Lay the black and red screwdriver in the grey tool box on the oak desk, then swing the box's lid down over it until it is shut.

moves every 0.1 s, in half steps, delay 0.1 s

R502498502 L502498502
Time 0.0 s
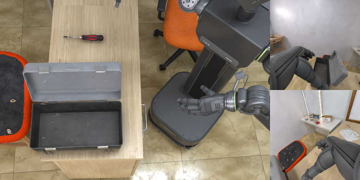C567 R497749447446567449449521583081t513490603i518589604m503590605r489590602l476588586e568713516 L565736344452567557582513555081t513510603i518411604m503411605r489410602l476412586e663758314

R480504484498488498500t500506501i500494501m500494500r500494500l500496502
R446512458496468494500t500511501i500489501m500488500r500488500l500491504
R412520430494450490500t500508502i500495501m500496500r500494500l500496502
R388526414494440488500t500522501i500490501m500494500r500494500l500495502
R380530406496434490500t500503500i500497500r500498500
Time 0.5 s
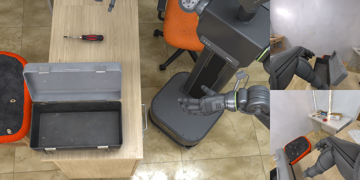C567 R488751439459568439435526572070t513499605i518581606m503582605r489581602l476582589e559716516 L566736344452567557582513555081t513510603i518411604m503411605r489410602l476412586e663757314

R378534402496430494500t500509500i500494500m500496500r500497500 L502500502
R382538402496428500500t501522497i500487500m500491500e370578454
R386542408496426504500t500501500i500499500m500498500e378586446
R394548420494426510500t500490499i500505499m500501500e396588446
R404554438492426516500i500509499e416582450
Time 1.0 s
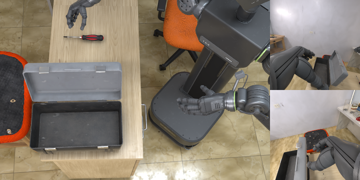C567 R464759417499569427409530530043t513517605i518570606m503575605r489578602l476579590e530730507 L565736344452567556582513555081t513510603i518411604m503411605r489410602l476412586e663757314

R422558462490430524500m500502500e438584466
R444560486488436532500
R466564514488440540500
R486570540486444546500t500499500
R504580556488448552500e510700528
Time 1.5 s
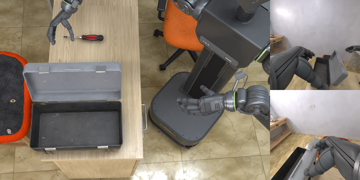C567 R451772412522567429403512480063t513502605i518577605m503578605r489578602l476579590e517748501 L565736344452567557582512555081t513510603i518411604m503411605r489410602l476412586e663757314

R518592566490450558500e530724516
R526602576496456562500e550704508
R534608586502460564500
R542610592508464566500
R550610596514466568500
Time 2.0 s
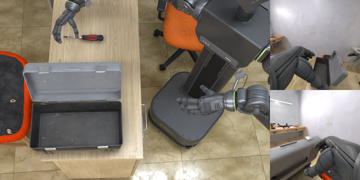C567 R454792427516572433419471449064t513501605i518577605m503578605r489578602l476579590e524790505 L565736344452567557582512555081t513510603i518411604m503411605r489410602l476412586e663757314

R552610598520468568500
R554610598526470568500
R554610598532472566500
R554610596536474564500
R552610594542474560500e582534518
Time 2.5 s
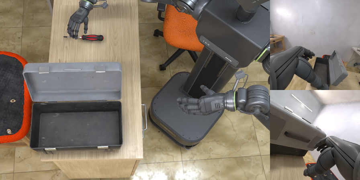C567 R462814446493583444450449431064t513501605i518577605m503578605r489578602l476579590e543812507 L565736344452567557582512555081t513510603i518411604m503411605r489410602l476412586e663757314

R552612592546474558500e578524520
R550614590550474554500
R546620586552474550500
R538620576550478542500
R530616564544480534500
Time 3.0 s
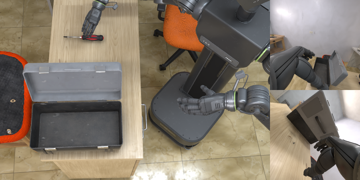C567 R472841468461587470487463408064t513501605i518577605m503578605r489578602l476579590e561818510 L565736344452567557582512555081t513510603i518411604m503411605r489410602l476412586e663758314

R520590544532486522500
R512552524518492512500
hold
hold
hold
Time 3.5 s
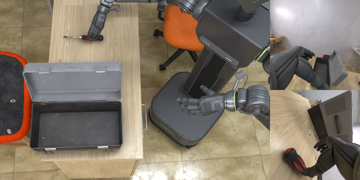C567 R475856475452586482499479402064t513501605i518577605m503578605r489578602l476579590e567821509 L565736344452567557582512555081t513510603i518411604m503411605r489410602l476412586e663758314

hold
hold
hold
R502496502
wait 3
R504524502504500502500t500503500i500497500m500497500r500497500l501493502
R502552506506498504500t500505500i500495500m500495500r500495500
R502566506506498504500i500495500
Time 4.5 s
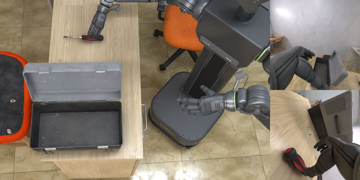C567 R475856476452586483499479402063t513501605i518577605m503577605r489578602l477578590e567821509 L565736344452567557582512555081t513510603i518411604m503411605r489410602l476412586e663758314

R500562504t500504500i500495500m500495500r500495500
R498548502504498502500t500504500m500496500r500496500
R498536500t500510500i500495500
R498520500t500501500i500499500
Rt500508500i500495500m500497500
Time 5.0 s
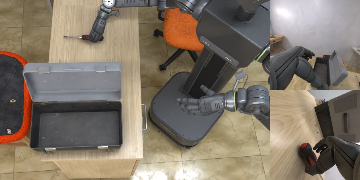C567 R474868476450585485501483402049t513509605i518570605m503570605r490571602l477572592e566823506 L565736344452567557582512555081t513510603i518411604m503411605r489410602l476412586e663758314

Rt500497500i500501500m500500499
Rt500498500m500501500
Rm500501500
hold
Rt500506500i500494500m500494500r500494500l500495500
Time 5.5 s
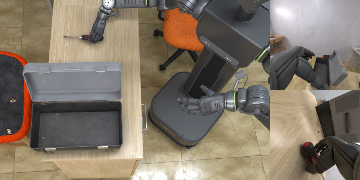C567 R474870476450585485501483401048t512510605i518569605m503570605r490570602l477572592e565824505 L565736344452567557582512555081t513510603i518411604m503411605r489410602l476412586e663758314

R502502500t500512500i500488500m500489500r500489500l500489500
Ri500488500m500488500r500488500l500489500
Rt500511500i500488500m500488500r500488500l500489500
Rt501506498i500497499m500499499r500495500l500495500
Rt502522493i499490497m500496498
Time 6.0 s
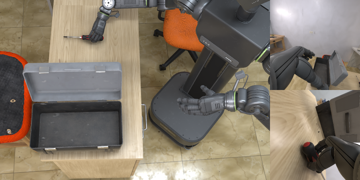C567 R474870476450585485501483401029t512518605i518559606m503559606r490556602l477559592e565824505 L565736344452567557582512555081t513510603i518411604m503411605r489410602l476412586e663758314

Rt504537484i499483494m500493496
Rt504538482i499479493m501490496r500497499
R502494500t504538481i500476491m501486495r501492497l500499500
R504476498498500502500t504537482i500475491m501485495l500497500
R506452492498502504500
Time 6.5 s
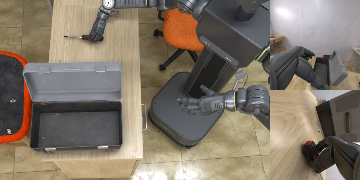C567 R474870476450585485501483401026t514522604i519560606m504561605r490556602l477557592e565824505 L565736344452567557582512555081t513510603i518411604m503411605r489410602l476412586e663758314

R506428478494504510500r500494498
R506412460490508516500
R506396440486510522500
R506384424484512526500
R508376414482512526500
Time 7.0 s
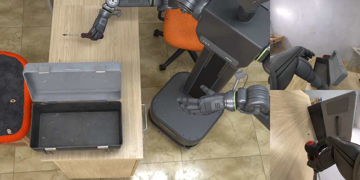C567 R474853469442579483498477403025t515522604i521557605m504560605r489555601l477555592e570824506 L565736344452567557582512555081t513510603i518411604m503411605r489410602l476412586e663758314

R508374412480512524500
R508376410478512522500
R508376410478512520500t502538481
R510376410478510518500
R510374408480508516500
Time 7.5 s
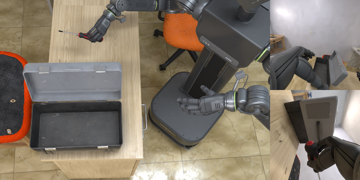C567 R475827450428566479493464407025t515522604i521557605m504560605r489554601l477555592e573827502 L565736344452567557582512555081t513510603i518411604m503411605r489410602l476412586e663758314

R510376408480508514500
R512376408480508514500e444522438
R512378406480508512500e436522424
R514378404480508510500e426518414
R516382400480506508500e418510406
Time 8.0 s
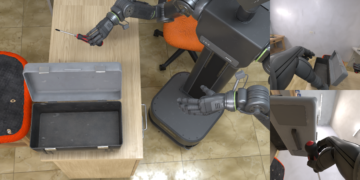C567 R477801430421556475491450414025t515522604i521557605m504560605r489554601l477555592e564831492 L565736344452567557582512555081t513510603i518411604m503411605r489410602l476412586e663757314

R518386398482506508500e414502396
R520396390484506508500t501538481r501495499e416496384
R522406382488508508500e424488374
R526424372490508506500e442484364
R530442364496508506500e462482362
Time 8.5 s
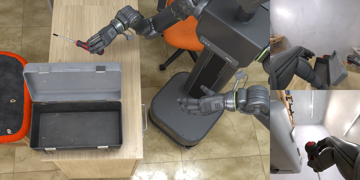C567 R480779406417549474489441420025t514522604i521557605m504560605r489555602l477555592e546832469 L565736344452567556582512555081t513510603i518411604m503411605r489410602l476412586e663757314

R534470360502508502500e486484366
R534494360508508502500e502486382
R532522370514508498500e502486418
R528548380520508498500e502488444
R522578392526508494500e498490470
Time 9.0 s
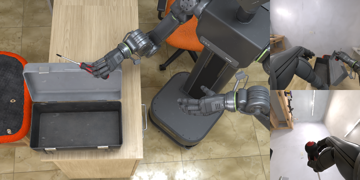C567 R486776378415550482484443419025t514522604i521557605m504560605r489555602l477555592e542828443 L565736343452567557582512555081t513510603i518411604m503411605r489410602l476412586e663757314

R516604402532506492500i496477490r501494498e504496474
R512624414536506488500e514500476
R508638426538506484500
R504644438538504482500i499478491
R502650448538504480500
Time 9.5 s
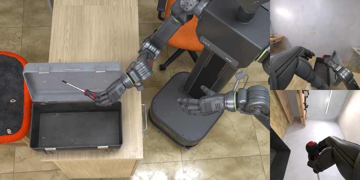C567 R488798359418558500475465410024t514522604i517557605m503559605r489554602l477555592e544827436 L565736344452567557582512555081t513510603i518411604m503411605r489410602l476412586e663757314

R500652458540502476500
R500654464540502472500
R500648470538502468500
R500636476534502466500
R502596486524502474500t501537481i502478492r501495499
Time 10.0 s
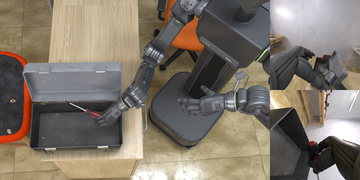C567 R488829350430568520469496405024t514522604i515558605m503559605r489554602l477555592e548827430 L565736344452567557582512555081t513510603i518411604m503411605r489410602l476412586e663757314

R504552496
hold
hold
R502502504500498498500
hold
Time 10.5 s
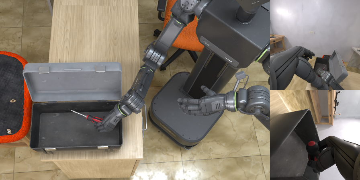C567 R489838349436572526468506405024t514522604i518557605m503560605r490555602l477555592e548825427 L566736344452567557582512555081t513510603i518411604m503411605r489410602l476412586e663757314

hold
R500500502t500537482r501493498
R500516500500506496500
R498544498502516486500
R500566496504524478500
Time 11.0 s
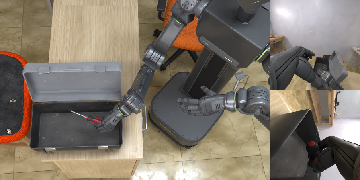C567 R488840349438573527467507406024t513522604i518557605m503560605r490555602l477555592e548825427 L565736344452567557582512555081t513510603i518411604m503411605r489410602l476412586e663757314

R500576494504526470500
R502574494504526468500
R506566494502524466500
R510558496502520466500e482468468
R514548496502514466500e476466472
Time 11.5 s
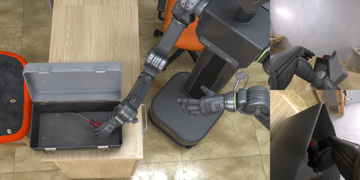C567 R489856348461584539453519414024t513521604i519557605m503560605r490555602l477555592e549821419 L565736343452567557582512555081t513510603i518411604m503411605r489410602l476412586e663757314

R512542496502510470500
R512540496502506474500
R510538498502502482500
R508534500
R504526502500500494500
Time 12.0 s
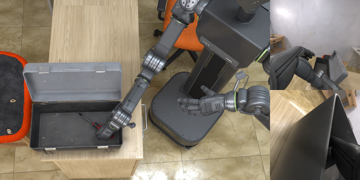C567 R492866347480588543453530417024t513522604i519557605m503559605r490555602l477555592e546815414 L566736343452567557582512555081t513510603i518411604m503411605r489410602l476412586e663757314

R502516504
R500506504498500498500i498478491r501495499
R500502504
hold
hold
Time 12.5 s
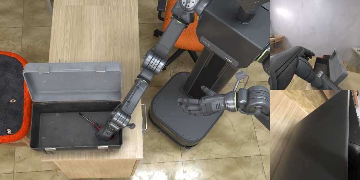C567 R492869347481588543453530417024t513522604i517556605m503559605r490555602l477555592e546815413 L566736343452567557582512555081t513510603i518411604m503411605r489410602l476412586e663757314

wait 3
R500500504
hold
hold
R500498504t499520493i500489497m501493498r500497499
R500494504t500501500i500499500m500499500r500499500
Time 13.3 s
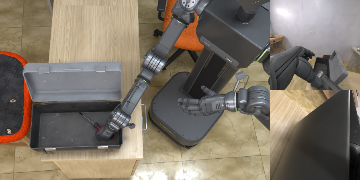C567 R492869347481588543453530417023t513522604i517556605m503559604r490555602l477555592e546815413 L566736343452567557582512555081t513510603i518411604m503411605r489410602l476412586e663757314

R500492504t500499500i500502500m500501500r500501500l500501500
R500490504t500499500i500502500m500502500r500502500l500502500
R500484502t499499500i500502500m500502500r500503500l500503500e490496502
R502480502t499498500i500502500m500503500r500503500l500504500e490496502
Rt499491500i500509500m500508500r500509500l500511500
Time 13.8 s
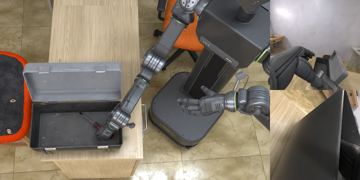C567 R492867347481589543453530417029t513518605i517559605m503561605r489557602l477557592e546815414 L566736343452567557582512555081t513510603i518411604m503411605r489410602l476412586e663757314

R500490504t499486499i500515499m500512500r500512500l500513500
R500496504t500489499i500514499m500508500r500511500
Rt500496500i500505500m500503500
Ri500499500l500503500
hold
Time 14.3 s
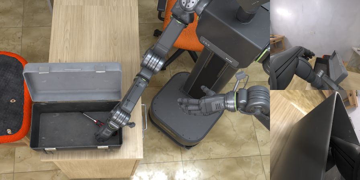C567 R492866347481589543453530417054t513506604i517574605m503572605r489570602l477570592e545815414 L566736344452567557582512555081t513510603i518411604m503411605r489410602l476412586e663757314

R500488502498500504500l500502500 Lt500496501i500505501m500505500r500505500l500503502
R498470504494498514500i501499500
R496444508488496530500 Li500505501m500505500r500505500l500503502
R494422514480492546500 Lt500497501i500501500m500501500r500504500l500503502
R496398518474488558500 Lt500488502i500506501m500502500
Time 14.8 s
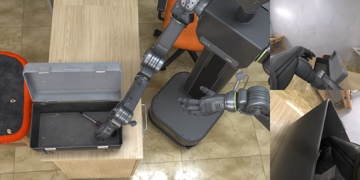C567 R491860347472588538452522415051t512508604i518571605m503571605r489571602l477573592e546818417 L565736343452567557582512555078t513506604i518416605m503416605r490415602l476415588e663757314

R498378522468484562500 Lt500498500i500501500l500501500
R500360524468480558500 L492506512492504508500t500490501i500505501m500503500l500501500
R502352524468480550500 L476522528478512522500t501476500i500513501m500508500
R502348528472482542500 L460538544462520534500t500499500i500501500m500501500
R502346530472482536500 L450550556452526542500t500509498i500495499l501502501
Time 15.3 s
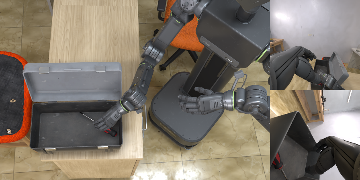C567 R490833350435575513462483409051t512508604i518571605m503571605r489571602l477573592e547827432 L563738346449567554583522551052t513488606i518426607m503421605r490418602l476418588e662759314

R502346536474482532500 L446556560448528544500
R502346542474484526500 L444558564446528544500i500496499
R498348550476484524500 L446558564444528542500
R494352562476482520500 L446560566444528540500t500501500
R488362576478482518500 L448562566442526536500e454542510
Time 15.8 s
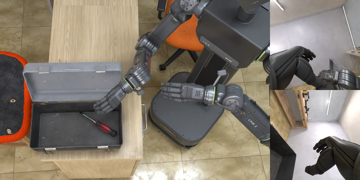C567 R489800358421561491479460411051t512508604i518571605m503571605r489571602l477573592e540827441 L551750357438568538577561517072t513503604i518419605m503418605r490418602l477420589e656770314

R484372592480480514500 L446564566440526534500e450534512
R480392602484482510500 L448564568436524532500e448524512
R480418608488486506500 L448566568436524528500e444518514
R478450612492488502500 L448566568434524526500
R478480618 L450566566434524524500
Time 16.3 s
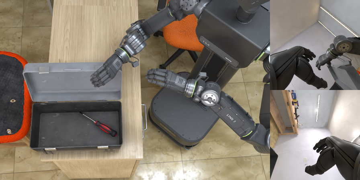C567 R485777376419552474494448415051t512508604i518571605m503571605r489571602l477573592e529821455 L539764370427566520560575472072t513503604i518419605m503418605r490418602l477420589e645777317

R478510626498494498500 L450568566432524522500
R480536634502496498500 L452568566432524520500
R480558636504498496500 L452568566430524518500
R482574636504500496500e592512630 L452570564430524516500
R484584632506502496500e606512614 L452570562430524516500
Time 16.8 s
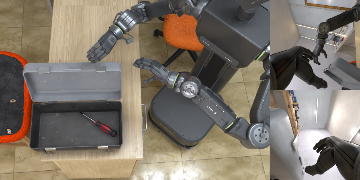C567 R480783403421553470497448415051t512508604i518571605m503571605r489571602l477573592e534820483 L527778384419559502540557429072t513503604i518419605m503418605r490418602l477420589e632775320

R486592628506504496500 L454568562432524516500
R486594624508504496500 L456566558434522516500
R488596620508506496500 L460560554438520514500
R490582602 L470546542452516512500
R496552566504504498500 L484526524470510506500
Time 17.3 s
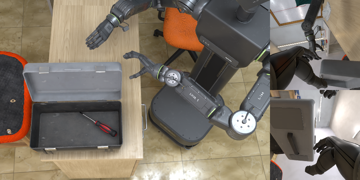C567 R477802429422557474494452413051t512508604i518571605m503571605r489571602l477573592e557820506 L516792396413547490522519404072t513503604i518419605m503418605r490418602l477420589e616768328

hold
hold
hold
hold
hold
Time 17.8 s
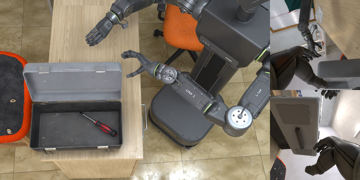C567 R476807434422558476493453412051t512508604i518571605m503571605r489571602l477573592e563818511 L515795397411545488519511402072t513503604i518419605m503418605r490418602l477420589e612765331

hold
R504498500 L506498502
R506498498 L506496502
hold
hold
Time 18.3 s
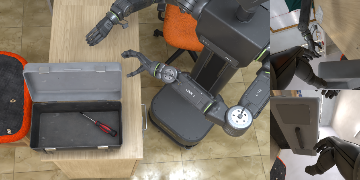C567 R476807435422558476493453412051t512508604i518571605m503571605r489571602l477573592e563818511 L515795398412545488519511402072t513503604i518419605m503418605r490418602l477420589e612766331

L504498502
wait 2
L486508494
L470518488
L460522486
L464520486502500502500
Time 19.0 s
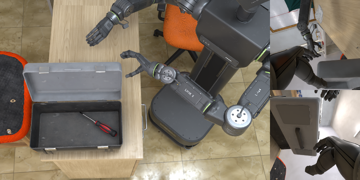C567 R476807434422558476493453412051t512508604i518571605m503571605r489571602l477573592e563818511 L513796397412545488519511402072t513503604i518419605m503418605r490418602l477420589e611766332

L478508480508500502500
L492496468516498504500
L502486452526496504500
R504498498 L506484436534494506500
L506486426540492506500
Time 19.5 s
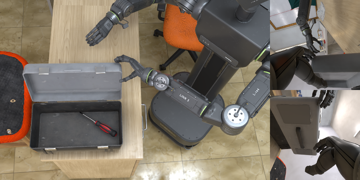C567 R476807435422558476493453412051t512508604i518571605m503571605r489571602l477573592e563818511 L508797392411545491519519404073t513503604i518417605m503418605r490418602l477420589e611768332

L504490422544492506500
L502494422544490504500i499503501
L502500422544488502500i499504501
L502506422542484500500
L502514420542482498500
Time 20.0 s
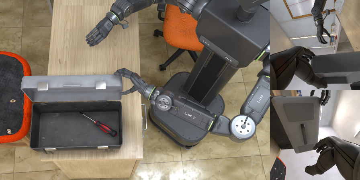C567 R476807434422558476493453412051t512508604i518571605m503571605r489571602l477573592e563818511 L508795376410543499524548415073t513503604i518417605m503418605r490418602l477420589e620777327

L502524416540480498500i499503500
L502534408538480498500
L500548408534480500500
L500562408530480500500
L500576416528480500500m502503501
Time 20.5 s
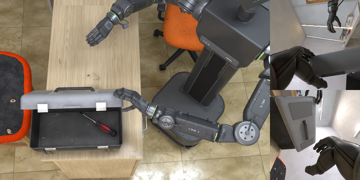C567 R477807434422558476493453412051t512508604i518571605m503571605r489571602l477573592e563818511 L508800358410544500534569437073t513503604i517419605m502416605r490418602l477420589e627787326

L502580422526482502500i501499500m501501500
L506584434524482506500i501498500
L506586444522482508500t500497501
L506584458518484506500
L504576470516486506500t500496501i500499500
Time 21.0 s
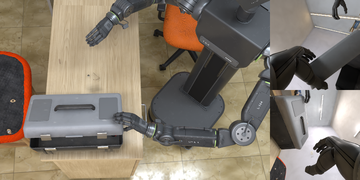C567 R476807434422558476493453412051t512508604i518571605m503571605r489571602l477573592e563818511 L508818342410543497540581456074t513506604i518419605m504418605r490418602l477420589e629799330

L504562482512488504500t499495501
L504550488510490504500t499494501
L508532494
L510518498502496502500t499493501
L514508502
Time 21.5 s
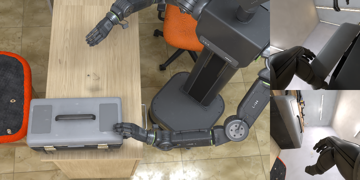C567 R476807434422558476493453412051t512508604i518571605m503571605r489571602l477573592e563818511 L509831337409540494540586467074t514505604i518418605m504418605r490418602l477420589e627807337

L516506502t499495500
L520506502
L524508502
hold
L512502500t500502500
